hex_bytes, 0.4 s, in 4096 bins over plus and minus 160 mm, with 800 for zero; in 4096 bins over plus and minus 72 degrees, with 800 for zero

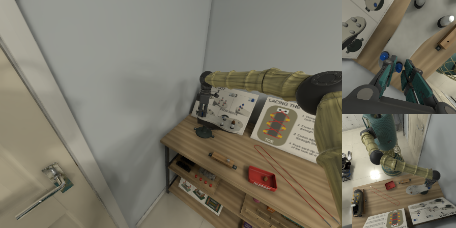R 209 493 740, 1 100 0, -26 0 -97, 22. Camera 672, 0 56 83, 100 0 0

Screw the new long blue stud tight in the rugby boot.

7FF80880C80680030BCD0
